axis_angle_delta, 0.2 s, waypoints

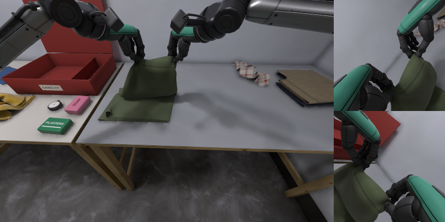R 650 -30 202, 26 16 -95, 83 46 31, 0, tips 15 48 120, 24 60 126, 5 59 126, -13 51 122, -28 53 109. L 647 98 206, 27 -15 -95, -82 48 -31, 0, tips 14 -50 119, 22 -60 126, 5 -58 126, -13 -50 122, -27 -52 110. Base. Head 0 27. Camera 227 0 382, 71 0 -71, 0 -100 0

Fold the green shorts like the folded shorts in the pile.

right position: 3.5 -0.2 1.6; rotation: 0.18 -0.90 -0.40 0.3; thumb: 0.6 3.0 -1.9; index: -0.4 -2.5 -1.1; middle: 0.0 -1.6 -0.8; ring: 0.0 0.0 0.0; little: 0.0 0.0 0.0
left position: 3.2 -0.1 1.5; rotation: -0.20 -0.84 0.51 0.3; thumb: 0.6 -2.7 -1.8; index: -0.2 2.7 -1.3; middle: 0.0 1.5 -0.8; ring: 0.0 0.0 0.0; little: 0.0 0.0 0.0
